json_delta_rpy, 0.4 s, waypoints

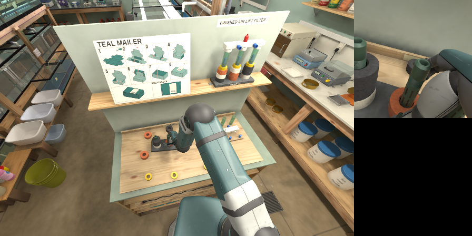R 507 369 956, 1 43 -90, 98 16 9, 69, tips 15 5 125, 21 89 126, 4 88 125. Base. Head 14 49. Camera 16 192 1808, 63 15 -76, 23 -97 0

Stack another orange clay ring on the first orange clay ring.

{"arm": {"position": {"x": -19.9, "y": 17.9, "z": 93.4}, "rotation": {"roll": -1.3, "pitch": -0.4, "yaw": 3.7}, "thumb": {"thumb_x": -0.4, "thumb_y": -0.4, "thumb_z": 0.0}, "index": {"index_x": 0.1, "index_y": 0.2, "index_z": 0.0}, "middle": {"middle_x": 0.0, "middle_y": -0.2, "middle_z": 0.0}}, "base": {"forward": -0.1, "left": 0.0, "turn_left": 0.0}}
